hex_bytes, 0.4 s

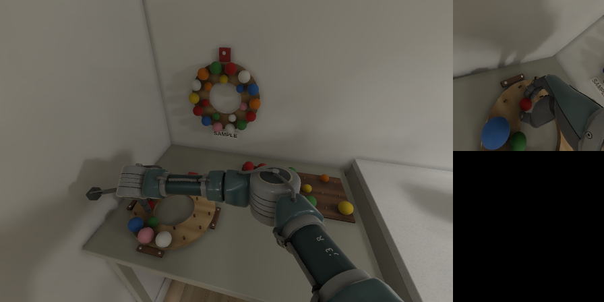R -261 525 427, 0 100 0, -29 0 96, 35, tips 15 21 124, 25 71 126, 6 72 125, -10 42 57, -22 41 52. Base. Head -7 36. Camera 558, 0 58 81, 100 0 0

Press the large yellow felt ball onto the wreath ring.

6FB7A559B8008037E47567F97D78007F08468018008378018017F78328057F6839800800800800800
